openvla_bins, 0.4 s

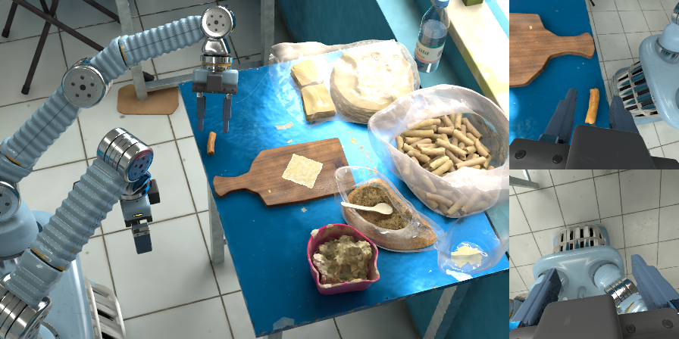R -219 103 1600, -1 57 82, 28 79 -55, 94. L -91 -96 1853, -6 98 18, -100 -6 1, 44. Camera 2286, 1 -57 -82

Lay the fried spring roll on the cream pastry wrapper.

128 128 128 128 128 128 255 130 128 129 128 131 129 119
